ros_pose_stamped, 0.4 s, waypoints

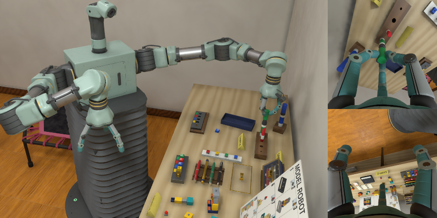R 425 -156 215, 0 0 -100, 0 100 0, 142, tips 0 -82 147, 71 41 147, -71 41 147. L 504 575 155, 0 0 -100, 26 -97 0, 15, tips 0 15 145, 14 -8 145, -13 -8 146. Base. Camera 1360 -450 944, -73 43 -53, 50 87 1
right_pose: {position: {x: 0.4248, y: -0.1558, z: 0.2150}, orientation: {x: 0.000, y: -1.000, z: 0.000, w: 0.002}}
right_gripper: {position: 0.1421}
right_thumb: {thumb_x: 0.0000, thumb_y: -0.0818, thumb_z: 0.1467}
right_index: {index_x: 0.0707, index_y: 0.0408, index_z: 0.1467}
right_middle: {middle_x: -0.0707, middle_y: 0.0408, middle_z: 0.1467}
left_pose: {position: {x: 0.5043, y: 0.5750, z: 0.1552}, orientation: {x: 0.992, y: 0.129, z: -0.002, w: 0.000}}
left_gripper: {position: 0.0154}
left_thumb: {thumb_x: 0.0000, thumb_y: 0.0150, thumb_z: 0.1454}
left_index: {index_x: 0.0142, index_y: -0.0082, index_z: 0.1453}
left_middle: {middle_x: -0.0135, middle_y: -0.0080, middle_z: 0.1455}
base: {forward: 0.0000, left: 0.0000, turn_left: 0.000}

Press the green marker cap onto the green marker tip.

right_pose: {position: {x: 0.4246, y: -0.1557, z: 0.2151}, orientation: {x: 0.000, y: -1.000, z: -0.001, w: 0.001}}
left_pose: {position: {x: 0.5042, y: 0.5755, z: 0.1379}, orientation: {x: 0.992, y: 0.128, z: 0.001, w: 0.001}}
left_gripper: {position: 0.0000}
left_thumb: {thumb_x: 0.0000, thumb_y: -0.0007, thumb_z: 0.1370}
left_index: {index_x: -0.0060, index_y: 0.0046, index_z: 0.1322}
left_middle: {middle_x: 0.0087, middle_y: 0.0038, middle_z: 0.1314}
base: {forward: -0.0001, left: -0.0001, turn_left: 0.000}
